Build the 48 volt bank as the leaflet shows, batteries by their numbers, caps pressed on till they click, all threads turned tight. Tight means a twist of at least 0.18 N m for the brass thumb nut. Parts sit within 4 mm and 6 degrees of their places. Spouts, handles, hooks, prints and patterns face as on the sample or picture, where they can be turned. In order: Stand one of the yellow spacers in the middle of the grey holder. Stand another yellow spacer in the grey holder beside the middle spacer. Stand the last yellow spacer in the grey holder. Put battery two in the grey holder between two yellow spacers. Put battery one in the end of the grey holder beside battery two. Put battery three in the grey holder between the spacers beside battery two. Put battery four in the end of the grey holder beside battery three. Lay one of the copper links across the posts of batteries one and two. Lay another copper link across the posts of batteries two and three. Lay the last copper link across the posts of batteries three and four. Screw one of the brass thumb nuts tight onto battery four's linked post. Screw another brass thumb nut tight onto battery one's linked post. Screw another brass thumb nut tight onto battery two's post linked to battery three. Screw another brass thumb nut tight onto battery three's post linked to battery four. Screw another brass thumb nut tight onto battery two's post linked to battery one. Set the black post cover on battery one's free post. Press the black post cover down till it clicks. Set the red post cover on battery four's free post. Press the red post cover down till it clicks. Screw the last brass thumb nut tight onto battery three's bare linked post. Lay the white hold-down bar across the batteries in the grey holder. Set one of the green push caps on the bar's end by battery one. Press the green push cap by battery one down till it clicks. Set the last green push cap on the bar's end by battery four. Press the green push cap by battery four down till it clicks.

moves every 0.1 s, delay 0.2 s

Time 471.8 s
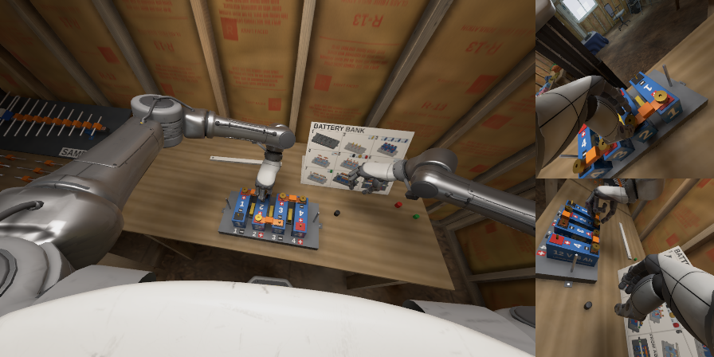C555 R581638335500600501422499563029t515528634i526573635m507573635r489544571e648567248 L492651341500600500512500599027t515471633i526429635m507427635r489455564e426565337 E505555

L499499500500442500500i500499500r500500504e451501487
L499499499500443499500r500500503
L498500499501443499500e453494484
L498500500501444499500
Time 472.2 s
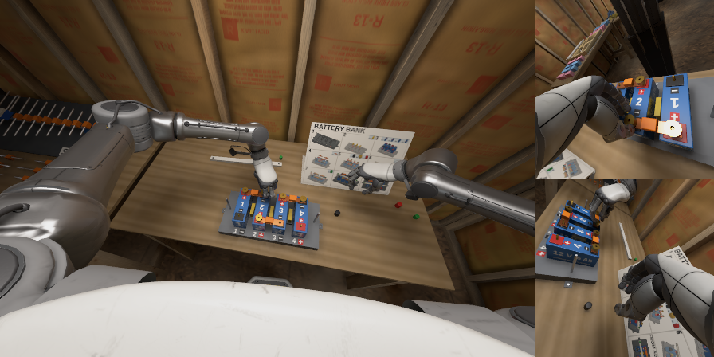C555 R581638335500600501422499563029t515528634i526573635m507573635r489544571e648567248 L493651341499600500436499577027t515471634i526428635m507427635r489456570e406566331 E505555

L499499498501447498500e461508478
L500498496500451497500e462544464
L500499496501450498500e468572451
L499501498501446499500
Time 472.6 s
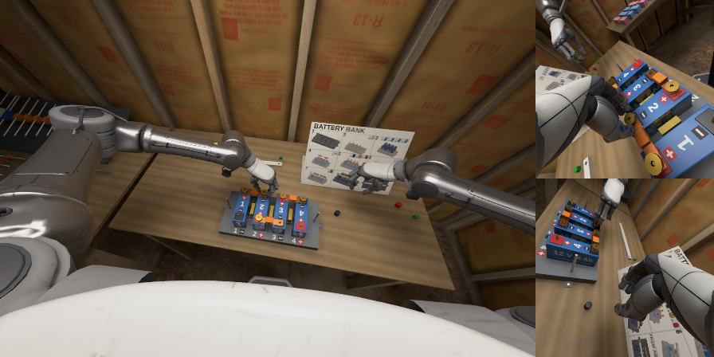C555 R582638335500600501422499563029t515528634i526573635m507573635r489544571e648567248 L492651341498600500402498519027t515471634i526428635m507427635r489457571e394565326 E505555

L500499499502443499500
L500499500502442499500
L500499500502441500500
L500500500502442500500
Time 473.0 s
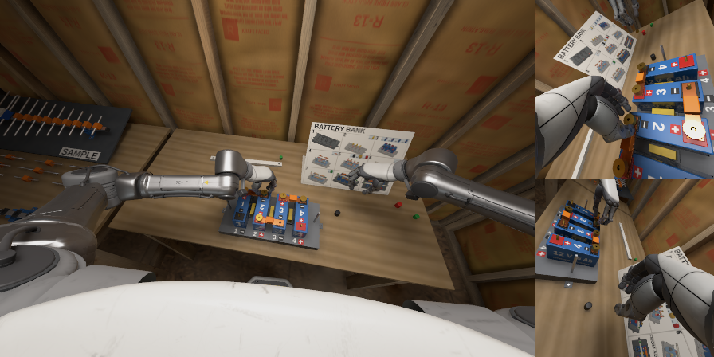C555 R582638335500600501422499563029t515528634i526573635m507573635r489544571e649567249 L493651341500600498422499437027t515471634i526428635m507427635r489457571e388601302 E505555

L500499500502442501500e555551476
L499500499502443501500
L499504498501454502500
L499510498501469502500t500499500i500501500m500501500
